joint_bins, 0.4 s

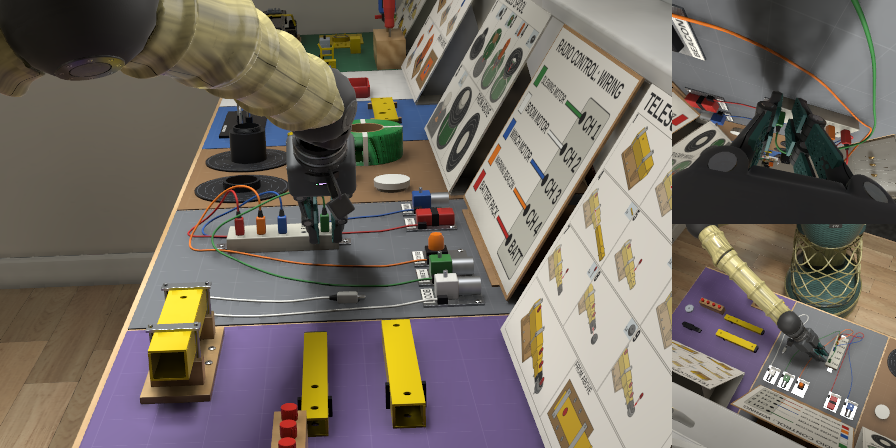R joints 114 38 54 99 126 32 -30, 831 -65 51, 24 57 -79, -93 38 -1, 16. Torso joints 464. Camera 325 -1335 493, 36 88 -31, 92 -39 -4

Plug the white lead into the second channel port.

162 117 109 133 90 175 91 36 128
